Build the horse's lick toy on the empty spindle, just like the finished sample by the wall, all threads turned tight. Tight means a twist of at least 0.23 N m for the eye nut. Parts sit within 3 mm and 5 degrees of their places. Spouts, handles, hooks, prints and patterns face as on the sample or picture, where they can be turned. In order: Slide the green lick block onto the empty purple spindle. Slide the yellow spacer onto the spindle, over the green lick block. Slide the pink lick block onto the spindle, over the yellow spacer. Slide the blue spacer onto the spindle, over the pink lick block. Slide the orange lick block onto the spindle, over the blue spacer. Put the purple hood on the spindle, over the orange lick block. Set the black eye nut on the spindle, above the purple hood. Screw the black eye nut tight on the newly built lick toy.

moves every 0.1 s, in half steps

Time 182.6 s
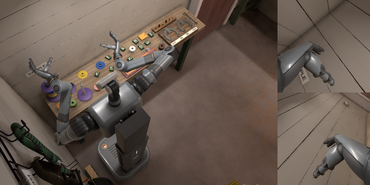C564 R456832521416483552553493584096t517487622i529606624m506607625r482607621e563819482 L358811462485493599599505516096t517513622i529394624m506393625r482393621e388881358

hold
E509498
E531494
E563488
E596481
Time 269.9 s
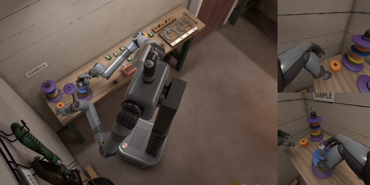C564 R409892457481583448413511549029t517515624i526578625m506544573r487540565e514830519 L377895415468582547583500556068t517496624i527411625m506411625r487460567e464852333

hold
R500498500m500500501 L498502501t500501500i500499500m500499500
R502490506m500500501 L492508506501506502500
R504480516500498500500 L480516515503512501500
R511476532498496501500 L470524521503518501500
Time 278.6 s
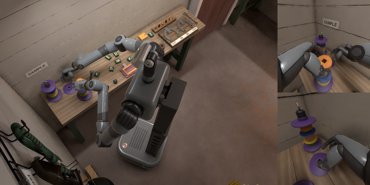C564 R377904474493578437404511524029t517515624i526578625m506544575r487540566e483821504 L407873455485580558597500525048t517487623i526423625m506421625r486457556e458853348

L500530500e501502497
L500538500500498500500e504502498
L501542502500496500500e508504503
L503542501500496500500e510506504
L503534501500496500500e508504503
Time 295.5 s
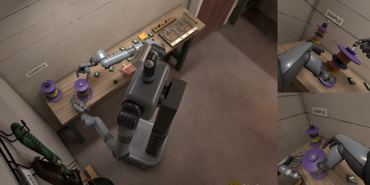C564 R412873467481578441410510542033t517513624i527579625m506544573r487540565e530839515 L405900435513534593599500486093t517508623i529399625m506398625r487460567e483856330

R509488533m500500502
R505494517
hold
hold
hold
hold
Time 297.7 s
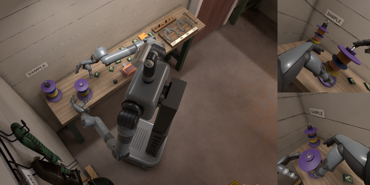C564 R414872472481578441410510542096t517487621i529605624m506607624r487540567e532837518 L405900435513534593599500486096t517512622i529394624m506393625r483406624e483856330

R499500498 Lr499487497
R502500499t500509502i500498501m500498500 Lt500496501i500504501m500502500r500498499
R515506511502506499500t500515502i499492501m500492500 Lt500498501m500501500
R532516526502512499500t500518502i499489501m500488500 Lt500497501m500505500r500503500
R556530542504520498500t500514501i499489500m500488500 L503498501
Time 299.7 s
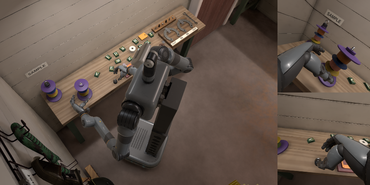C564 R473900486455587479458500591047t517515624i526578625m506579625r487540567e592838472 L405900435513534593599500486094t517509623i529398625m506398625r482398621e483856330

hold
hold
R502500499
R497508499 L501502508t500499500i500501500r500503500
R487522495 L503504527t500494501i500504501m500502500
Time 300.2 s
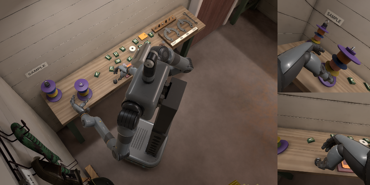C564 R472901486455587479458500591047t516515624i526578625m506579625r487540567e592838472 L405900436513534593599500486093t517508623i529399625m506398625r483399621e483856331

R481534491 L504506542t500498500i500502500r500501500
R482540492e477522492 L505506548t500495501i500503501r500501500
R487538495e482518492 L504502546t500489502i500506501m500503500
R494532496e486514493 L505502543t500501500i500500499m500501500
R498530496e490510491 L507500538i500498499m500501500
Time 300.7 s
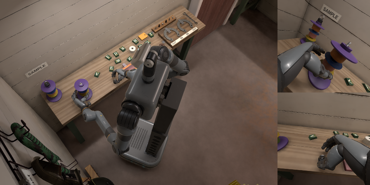C564 R469910484455587479458500591047t517515624i526578625m506579625r487540567e586844470 L406902448513534593599500486079t517499625i528405626m506401625r483401621e483860340

R499528498e492508492 L506500534
R500528500e492508492 L503500527
R500528500e492508492 L502500514
R500522500e493506494 L501500502
Re497502497
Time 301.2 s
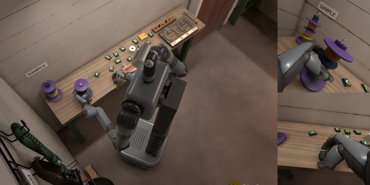C564 R468917484455587479458500591047t517515624i526578625m506578624r487540567e584846468 L407902453513534593599500486088t517505624i528401625m506401625r483401621e483861345

hold
hold
hold
hold
hold
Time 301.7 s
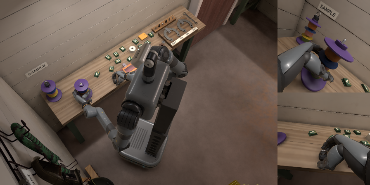C564 R468917484454587479458500591047t517515624i526578625m506578624r487540567e584846468 L407902453513534593599500486088t517505624i528401625m506401625r483401621e483860345

L499500503
R502504499
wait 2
Rt500505500i500495500m500496501 Lt500496500i499506500m500505500r500505500
Rt500511500i499489500m500490500 Lt500490500i499511500m500511500r501510500
Rt500512500i499488500m500488500 Lt500489500i499512500m500512500r501512500
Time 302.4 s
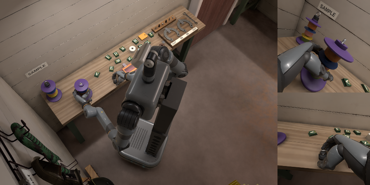C564 R468917484454587479458499591040t516519624i526574625m506576625r487540567e584846467 L407902453513534593599500486078t517501624i528407625m506406625r483406621e483861345

Rt500511500i499489500m500488500 Lt500491499i499512500m500512500r501512500
Rt500505500i500497500m500493500 Lt500491499i499512500m500512500r500499500
Rt502512497i499493498m500496499r500500499 Lt500490500i499512500m500512500
Rt504528490i499486495m500490495r500500497 Lt500489500i499512500m500512500
Rt505540482i498479492m500483492 Lt500496500i500503500m500501500r500501500
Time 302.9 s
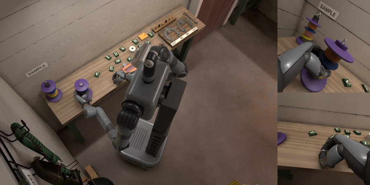C564 R468917484454587479458500591027t516525624i525567625m506568625r487540566e584846468 L407902453513534593599500486051t517489624i526421625m506421625r483409621e483861345

Rr500500497 Lt501479497i499510498m500505498r500503500
Rt505539482i498476491m500481492r500500497 Lt503463492i499519496m500509497r500505500
Rr500500497 Lt504457488i498524494m500512496r500506500
Rr500500497 Lt504459488r500506500
Lt504458487i498526494m500516496r500506500
Rt506537484i498476492r500501497 Lr500506500
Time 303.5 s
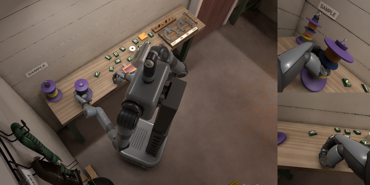C564 R468917484454587479458500591024t516527623i525568625m506568624r487540560e584846467 L407902453513534593599500486048t517486624i526422625m506421624r484411621e483860345

hold
R502492499t506536484i498477492m500482493 L501500502
R502472499t506535485i498478492m500483493r500501499
R493446499t506532487i498479493m500484494r500501499 L503502501
R479422491t505525492i499483495m500487496e504494524 L503504501
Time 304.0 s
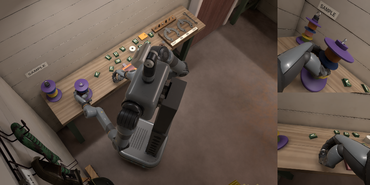C564 R467909483455587479458500591024t516527623i525567625m506568624r487542557e586844469 L407902453513534593599500486048t517486624i526421625m506421624r484411621e483861345

R460412482500498500500t504523492i499484495m500489496r500501499e487506527 L501506502
R441418472t504522493r500501499e462526518
R428426467500498500500t503522493e443542508 L501508502
R423428465500498500500t504525492i499483495m500488496e430548503
R423430465500498500500t504531488i498481493m500486494 L503510501
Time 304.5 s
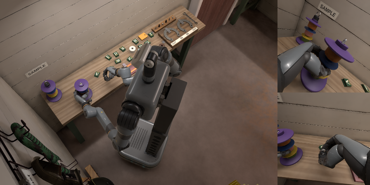C564 R450888475455587478457500590025t517526623i525567625m506568624r486543556e574852473 L407902453513534593599500486048t517486624i526421625m506421624r484412621e483861345

R423428467500498500500t504529490i499482494m500487495 L503512501
R423430467500498500500t504533487i498480493m500485494
R423430465
R420434464500496500500t504530489i499482494m500487495e389524494
R415438462498496501500t505527490e379512522
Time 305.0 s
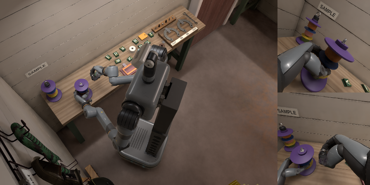C564 R429869465455587477455500589025t516527623i525567625m506568624r486543556e548861470 L407902453513534593599501486048t518486624i526421625m506421624r484412621e483861345

R412446461i499483494m500488495e372498546
R412460461500498500500t505531489i498481494m500486495e376488545
R421480466t505535486i498479493m500484494e398482531
R440504475498498501500t506538483i498477491m500482492e436484518
R466516486i498477492e469490515
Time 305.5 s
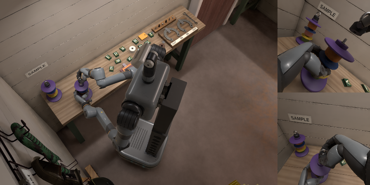C564 R410864456456587477453500589024t516527623i525567625m506567624r486543556e519859479 L407902453513533593599501486048t518486624i526421625m506421624r484412621e483861345

R488512496t505537484m500483493
Rt505534486i498479492m500484493
Rt504527490i499482494m500487495
Rt504524492i499484495m500489496
R498500501
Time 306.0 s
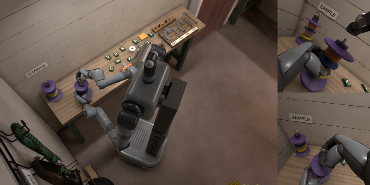C564 R409865456455586476453500588025t516526623i525567625m506567624r486543556e518858480 L407902453513534593599501486048t518486624i526421625m506421624r484412621e483861345

hold
R496500502
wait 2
Rt504526491m500488495
hold
R499502503
R501510502505500502500t504527491i499483494
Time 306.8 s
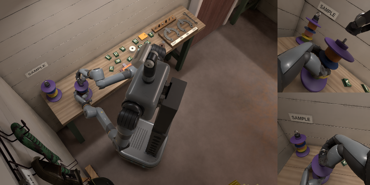C564 R409865456455586477453500588025t517526623i525567625m506567624r486543556e518858480 L407902453513534593599501486048t518486624i526421625m506421624r484412621e483861345

R503518503509500505500 Lt502458486i498527493r500506500
R506518504509500505500
R503514503505500502500
R501512502503500501500
R499512503
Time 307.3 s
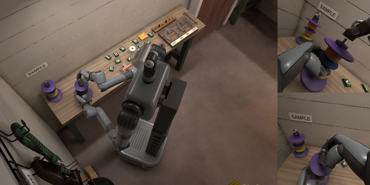C564 R410869456453586481453493588025t517526623i525567625m506567624r486543556e520859481 L407902453513534593599501486048t518486623i526421625m506421624r484412621e483861345

R499510503
R498510501
hold
hold
hold
R501506502
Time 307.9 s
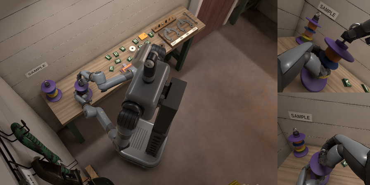C564 R409870456453586482453493588025t517526623i525567625m506567624r486543556e521859481 L407902453513534593599501486048t518486623i526421625m506421624r484412621e483861345

R501512502t502521493i499487496m500491496
Rt501507499i500495499m500497499
Rt500499500i500501500m500501500
Rt500498500m500501500
Rt500498500i500501500m500501500
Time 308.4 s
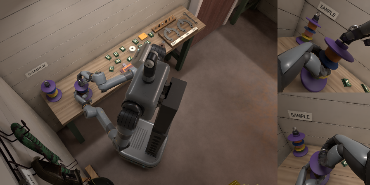C564 R410872456453586481453493588029t517525623i526569625m506569625r486543556e522859481 L407902453513534593599501486048t518486623i526422625m506421624r484412621e483861345

Rt500498500i500501500m500502500
Rt500494500i500505500m500505500r500499502 Lt501458487r500506500
Rt500491500i501510499m500510500r500499505
Rt500493500i501508499m500507500r500497506
Ri500504500r500498507
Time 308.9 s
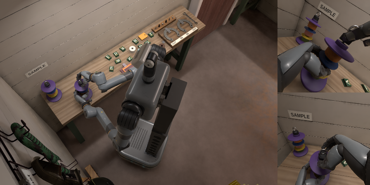C564 R410872456453586481453493588046t517516623i526579624m506578625r487540561e522859481 L407902453513534593599501486048t517486623i526422625m506421624r484412621e483861345

Rr500499505
Rr500500504
hold
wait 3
R496500502499500498500
R493496503498498486500
